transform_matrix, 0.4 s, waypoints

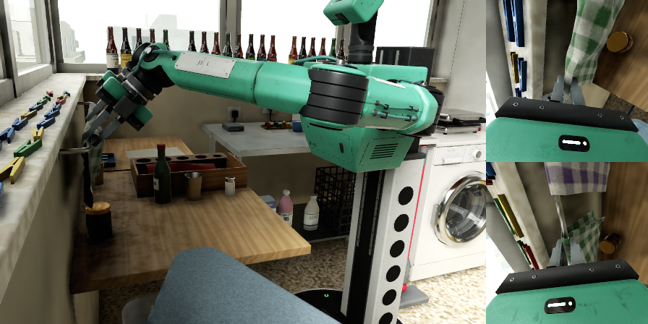R 799 -103 271, 70 -4 -71, -71 4 -70, 13. L 811 101 269, 70 -5 -71, -71 3 -71, 13. Camera 828 925 450, -38 -88 -28, -92 39 3
right matrix: -0.061 -0.712 0.699 0.799 -0.998 0.042 -0.044 -0.103 0.003 -0.701 -0.713 0.271; gripper: 0.013
left matrix: -0.058 -0.708 0.704 0.811 -0.998 0.034 -0.047 0.101 0.009 -0.706 -0.708 0.269; gripper: 0.013

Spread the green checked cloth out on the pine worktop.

right matrix: -0.062 -0.704 0.707 0.796 -0.998 0.042 -0.046 -0.103 0.002 -0.708 -0.706 0.274; gripper: 0.012
left matrix: -0.056 -0.713 0.699 0.808 -0.998 0.036 -0.043 0.102 0.005 -0.700 -0.714 0.273; gripper: 0.011
